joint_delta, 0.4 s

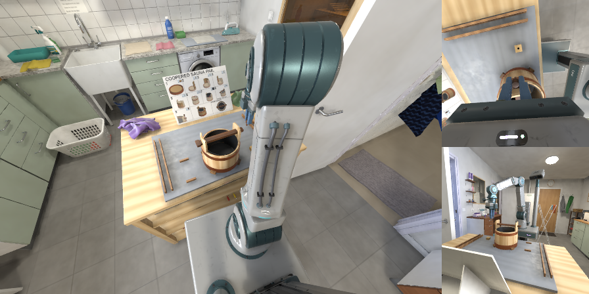R joints 6 11 -17 109 3 61 -114, 456 -159 1098, -1 -1 -100, -100 0 1, 14. Torso joints 542. Base. Head -18 51. Camera -4 126 1548, 60 -20 -78, -31 -95 0

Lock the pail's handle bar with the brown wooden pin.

R481490521511493498485486 B500500500
